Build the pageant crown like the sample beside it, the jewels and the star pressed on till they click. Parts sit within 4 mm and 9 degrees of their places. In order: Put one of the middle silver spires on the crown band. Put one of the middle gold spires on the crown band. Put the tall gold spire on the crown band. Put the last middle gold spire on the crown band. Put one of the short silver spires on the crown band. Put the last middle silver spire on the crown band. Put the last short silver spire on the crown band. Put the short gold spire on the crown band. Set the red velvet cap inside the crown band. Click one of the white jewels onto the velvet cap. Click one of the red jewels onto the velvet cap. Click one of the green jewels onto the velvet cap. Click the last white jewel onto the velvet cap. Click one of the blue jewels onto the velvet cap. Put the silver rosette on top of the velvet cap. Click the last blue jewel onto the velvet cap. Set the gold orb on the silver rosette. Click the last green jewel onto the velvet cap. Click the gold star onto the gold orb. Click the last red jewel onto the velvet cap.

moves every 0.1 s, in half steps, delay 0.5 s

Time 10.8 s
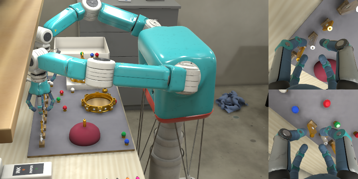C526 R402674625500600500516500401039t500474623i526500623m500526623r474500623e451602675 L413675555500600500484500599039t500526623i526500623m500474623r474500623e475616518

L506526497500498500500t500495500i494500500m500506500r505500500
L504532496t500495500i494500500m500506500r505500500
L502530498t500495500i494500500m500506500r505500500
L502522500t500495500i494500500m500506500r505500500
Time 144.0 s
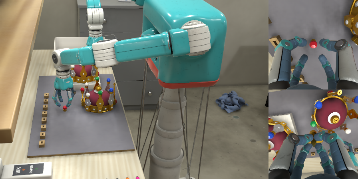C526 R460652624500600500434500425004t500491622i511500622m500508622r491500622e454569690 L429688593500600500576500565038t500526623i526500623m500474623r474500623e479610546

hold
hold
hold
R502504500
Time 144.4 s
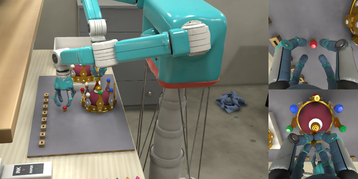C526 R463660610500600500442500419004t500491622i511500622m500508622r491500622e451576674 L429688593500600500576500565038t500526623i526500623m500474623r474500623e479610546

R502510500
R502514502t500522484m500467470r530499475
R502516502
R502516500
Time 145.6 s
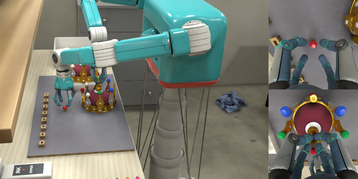C526 R463667609500600500442499419004t500491622i511500622m500508622r491500622e451581672 L429688593500600500576500565038t500526623i526500623m500474623r474500623e479610546

R502498502t500499500i499500500m500499500r501500500 L500526500
Rt500499500i501500500m500501500r499500500 L502528502t500495500i495500500m500506500r505500500
R502498500t500498500i503500500m500503500r497500500 L502518502t500495500i495500500m500506500r505500500
Rt500497499i503500499m500503499r497500499 L502510500t500495500i495500500m500506500r505500500
R500494500t500492500i508500500m500511500r491500500 Lt500495500i495500500m500506500r505500500
R500478500t500481500i519500500m500522499r480500500 Lt500495500i494500500m500506500r505500500
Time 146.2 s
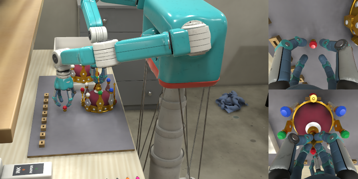C526 R463667609499600499442499419004t500490622i511500622m500508622r491500622e451581672 L429689593500600500576500565037t500525623i525500623m500475623r475500623e479611547

R502458506t500482501i518500501m500520500r481500501 Lt500495500i494500500m500506500r505500500
R500450530500508500500t500489501i511500501m500513501r487500501e508460531 Lt500499500i494500500m500501500r505500500
R495448556500516500500m500505501r495500501 Lt500498499i498500499m500504498r502500499
R493454582502524500500 Lt500488494i484500491m500518490r515500492
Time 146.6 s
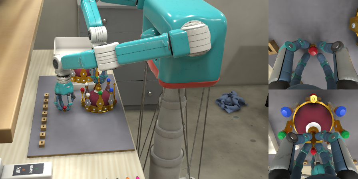C526 R463667609500600500442500419011t500487622i514500622m500511623r488500622e451581672 L430695593500600500576500565023t500518623i519500623m500482624r481500623e480614549

R492460596502528500500 L502494500t500479487i472500480m500530479r527500481
R492464602500532500500 L502478500t500473481i465500471m500536470r534500472
R492468600500534500500 L504456500500498500500t500474481i466500472
R492472602502534500500e550478600 L514432497500488500500t500475482i467500473m500535472r533500474
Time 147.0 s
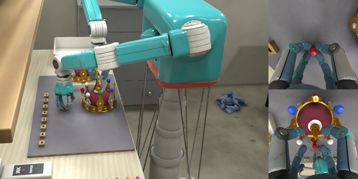C526 R463660612500600500440500420048t500469623i531500623m500530623r470500622e451575676 L429695593500600500576500565016t500514624i515500624m500485625r485500624e480614549

R492478598502530500500e556478597 L528416496500480500500
R493484586500526500500 L548414496500474500500
R496492574500520500500 L566420497500470500500
R498502552502512500500 L578428502500466500500
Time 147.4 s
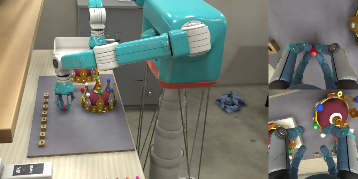C526 R461650634500600499422499437050t500468623i532500623m500532623r468500623e459567703 L430692593500600500576500565012t500513623i513500623m500487623r487500622e479611547

R498508530 L586436507500466500500
R499506514 L589444513500466498500
L591452521500464498500
L594460532500464500500
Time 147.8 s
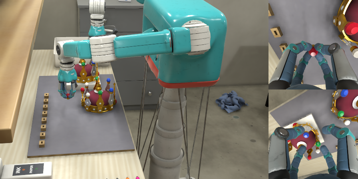C526 R459646655500600499411500455050t500468623i532500623m500532623r468500623e472565722 L437675593500600500565500576012t500512623i512500623m500487623r487500622e476598534

L591466540500466500500
L588478549500468498500
L584492553500470498500
L568510550500476500500
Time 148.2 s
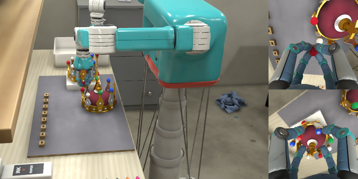C526 R459648661500600500409500458050t500468623i532500623m500532623r468500623e474566725 L456661595500600500543500590012t500512623i512500623m500487623r487500622e476588528

L547526540500482500500
L526532524500490500500
L511528509
L504516502
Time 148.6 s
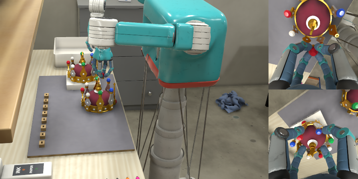C526 R459648661500600500409500458050t500468623i532500623m500532623r468500623e474565725 L475656604500600500519500598012t500512623i512500623m500487623r487500622e476585536

hold
hold
hold
L498502500
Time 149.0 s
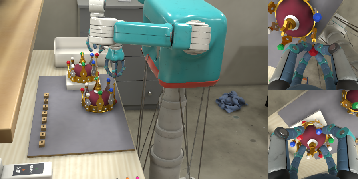C526 R459648661500600500409500458050t500468623i532500623m500532623r468500623e474565725 L484660611500600500508500600012t500512623i512500623m500487623r487500622e476588542

L496506502
L498510502
L502514500
L502516500
L500514500
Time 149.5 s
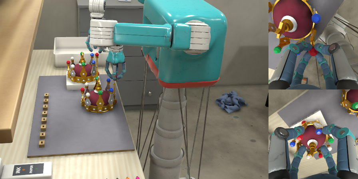C526 R459648661500600500409500458050t500468623i532500623m500532623r468500623e474565725 L484663612500600500508500600012t500512623i512500623m500487623r487500622e476590543

L500512500
L502512500
hold
hold
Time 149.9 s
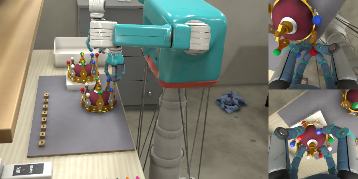C526 R459648661500600500409500458050t500468623i532500623m500532623r468500623e474565725 L483665612500600500508500600012t500512623i512500623m500487623r487500622e476591543

hold
L502504498t500487493i481500489m500520489r519500490
L502498498t500501500i499500500m500501500r501500500
Lt500501500i501500500m500499500r499500500
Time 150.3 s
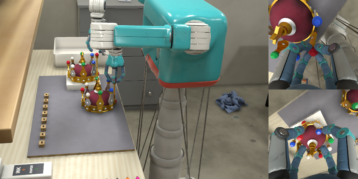C526 R459648661500600500409500458050t500468623i532500623m500532623r468500623e474565725 L483667612500600500508500600012t500512623i512500622m500487623r487500622e476593544

Lt500502500i502500500m500498500r498500500
Lt500503499i503500499m500497499r497500499
L502496498t500508500i508500500m500492500r492500500
L502480498t500516500i517500500m500483500r483500500
L509462493i515500500m500486500r486500500
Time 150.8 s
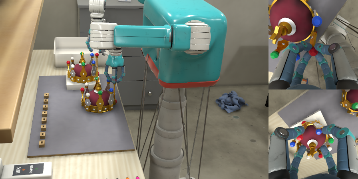C526 R459648661500600500409500458050t500468623i532500623m500532623r468500623e474566725 L483667612500600500508500600014t500513623i513500623m500486623r486500623e476593544

L531464470i510500500r491500500
L549476446
L550496424
L544514409
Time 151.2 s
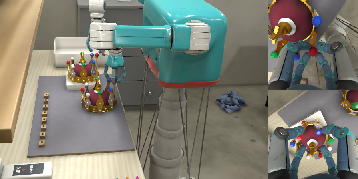C526 R459648661500600500409500458050t500468623i532500623m500532623r468500623e474565725 L483667612500600500508500600022t500518623i517500623m500482623r482500622e476593544

L528526404e511506417
L512528407e517506417
L499526418e520506423
L490522431e521506434
